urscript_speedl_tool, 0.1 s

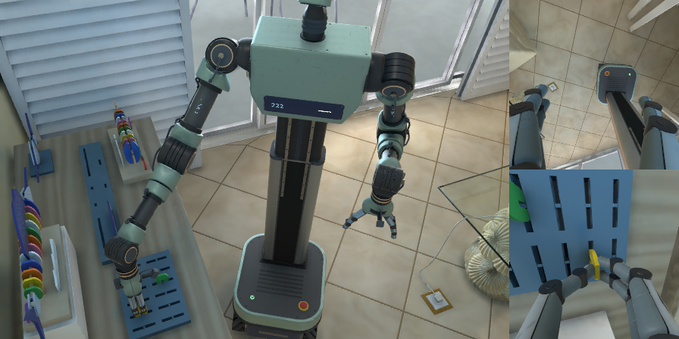R -321 1309 679, 8 98 -19, 36 -21 -91, 0, tips 0 -6 144, 12 12 147, -12 12 147. L 396 1156 873, 0 100 0, -99 0 16, 126, tips 0 75 145, 12 -74 147, -12 -74 147. Base. Camera 1375, 2 72 70, 100 -3 0

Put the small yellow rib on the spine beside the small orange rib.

speedl(in_tool([0.004, 0.027, -0.166, 0.00, 0.02, -0.09]), a=5) # right
rq_move(255) # right
set_thumb([0.000, 0.000, 0.000]) # right
set_index([0.000, 0.000, 0.000]) # right
set_middle([0.000, 0.000, 0.000]) # right
speedl(in_tool([0.000, 0.000, 0.000, 0.00, 0.00, 0.00]), a=5) # left
rq_move(0) # left
set_thumb([0.000, 0.000, 0.000]) # left
set_index([0.000, 0.000, 0.000]) # left
set_middle([0.000, 0.000, 0.000]) # left
set_base([0.000, 0.000, 0.00])
